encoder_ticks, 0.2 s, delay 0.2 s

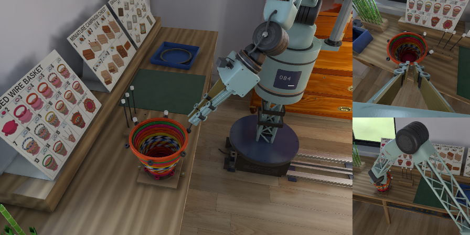R joints 18 36 109 -78 29 127, 800 -419 242, 25 -58 -78, -96 -27 -10, 13. Torso joints 162. Base. Camera 1506 -341 859, -74 -15 -66, -20 98 0
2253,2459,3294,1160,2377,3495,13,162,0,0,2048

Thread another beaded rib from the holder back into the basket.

2256,2472,3294,1129,2371,3527,0,162,0,0,2048
